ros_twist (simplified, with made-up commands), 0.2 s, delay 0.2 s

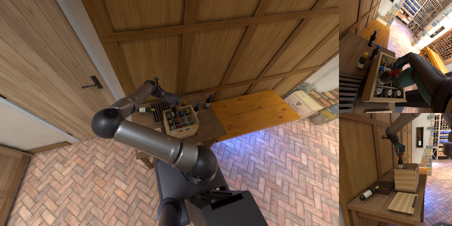R 502 -22 326, 0 -14 -99, -26 -96 14, 14, tips 15 33 123, 24 61 125, 5 64 125, -10 43 56, -22 41 51. Base. Camera 11 138 990, 53 -15 -84, -26 -97 0

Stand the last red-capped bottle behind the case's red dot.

twist: {linear: {x: -0.001, y: -0.001, z: 0.001}, angular: {x: 0.00, y: 0.00, z: 0.00}}
gripper: {position: 0.000}
thumb: {thumb_x: 0.000, thumb_y: 0.000, thumb_z: 0.000}
index: {index_x: 0.000, index_y: 0.000, index_z: 0.000}
middle: {middle_x: 0.000, middle_y: 0.000, middle_z: 0.000}
ring: {ring_x: 0.000, ring_y: 0.000, ring_z: 0.000}
little: {little_x: 0.000, little_y: 0.000, little_z: 0.000}
cmd_vel: {linear: {x: 0.000, y: 0.000}, angular: {z: 0.00}}
